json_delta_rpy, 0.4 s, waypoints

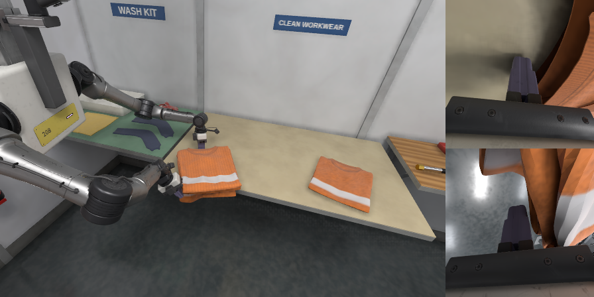R 494 25 816, 49 12 -87, 84 21 50, 0. L 549 395 819, 5 -20 -98, 24 -95 21, 0. Base. Camera 675 -665 1555, 0 82 -57, 100 3 5

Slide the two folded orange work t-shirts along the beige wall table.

{"right": {"position": {"x": 4.6, "y": -3.0, "z": 0.2}, "rotation": {"roll": 0.0, "pitch": 0.0, "yaw": 0.8}}, "left": {"position": {"x": -2.3, "y": -2.3, "z": -0.7}, "rotation": {"roll": 0.0, "pitch": 0.0, "yaw": 0.9}}, "base": {"forward": -0.1, "left": 0.0, "turn_left": 0.0}}
